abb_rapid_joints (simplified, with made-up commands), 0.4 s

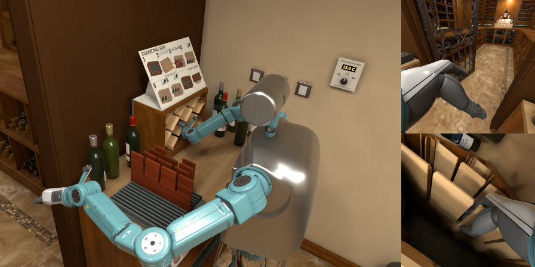R joints 74 50 -107 80 -4 -70 -107, 628 -475 166, 96 -23 17, -6 -74 -67, 14, tips 15 32 125, 21 61 126, 4 61 125. L joints 67 56 -57 81 55 -45 77, 669 360 254, 41 -52 -75, -80 -60 -3, 96, tips 16 9 124, 21 -100 126, 4 -103 126. Torso joints 358. Base. Camera -20 944 1053, 27 -81 -52, -92 -37 10
T_ROB_R: MoveAbsJ [74.5,49.8,-107.3,80.4,-3.9,-70.0,-106.8], v10, fine, tool0;
T_ROB_R: g_MoveTo 14.4;
T_ROB_R: Set_thumb [15.1,31.9,124.7];
T_ROB_R: Set_index [20.8,61.3,125.7];
T_ROB_R: Set_middle [4.2,61.4,125.4];
T_ROB_L: MoveAbsJ [67.2,55.5,-56.6,80.8,54.8,-44.8,76.9], v10, fine, tool0;
T_ROB_L: g_MoveTo 95.5;
T_ROB_L: Set_thumb [15.6,8.9,123.7];
T_ROB_L: Set_index [20.7,-100.1,126.0];
T_ROB_L: Set_middle [4.4,-103.2,125.8];
Set_torso [358.2];
Set_base [0.0,0.0,0.0];

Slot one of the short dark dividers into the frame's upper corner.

T_ROB_R: MoveAbsJ [74.3,50.8,-107.4,82.5,-4.3,-71.2,-106.6], v30, fine, tool0;
T_ROB_R: g_MoveTo 18.2;
T_ROB_R: Set_thumb [15.1,30.2,124.8];
T_ROB_R: Set_index [20.8,64.0,125.8];
T_ROB_R: Set_middle [4.3,63.2,125.4];
T_ROB_L: MoveAbsJ [67.2,55.6,-56.6,80.9,54.7,-44.8,77.0], v10, fine, tool0;
T_ROB_L: g_MoveTo 96.0;
T_ROB_L: Set_thumb [15.4,9.7,124.3];
T_ROB_L: Set_index [20.8,-101.8,125.4];
T_ROB_L: Set_middle [4.5,-103.0,125.8];
